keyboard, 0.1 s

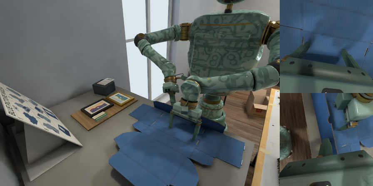R 158 417 611, 4 79 -61, -55 -49 -67, 0. L 167 457 465, -16 97 -18, -75 0 66, 105. Base. Camera 474, -3 48 88, 100 5 0

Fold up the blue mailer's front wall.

R> a6 f3 s6 i1 l3
